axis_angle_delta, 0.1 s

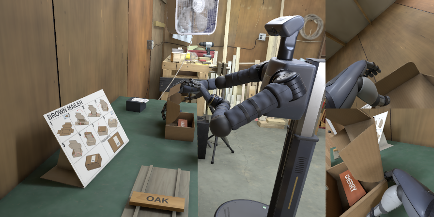R 590 -135 56, -44 55 -70, 79 62 -1, 96, tips 15 -12 123, 21 104 125, 4 107 125, -13 107 122, -28 105 102. L 520 -6 254, 98 2 -21, -21 1 -98, 70, tips 15 -5 125, 21 -89 126, 4 -89 125, -13 -89 122, -28 -91 108. Base. Camera 417 1315 579, 16 -94 -31, -98 -19 6

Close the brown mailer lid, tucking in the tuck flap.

right position: 0.0 0.0 0.0; thumb: 0.0 0.0 0.0; index: 0.0 0.1 -0.1; middle: 0.0 0.0 0.0; ring: 0.0 0.0 0.0; little: -0.1 -0.1 0.1
left position: -0.6 0.3 2.0; rotation: 0.08 0.90 -0.43 9.2; gripper: 7.0; thumb: 0.0 0.1 0.0; index: 0.0 0.0 0.0; middle: 0.0 0.0 0.1; ring: 0.0 0.0 0.0; little: 0.0 0.0 0.0
base: 0.0 0.0 0.0
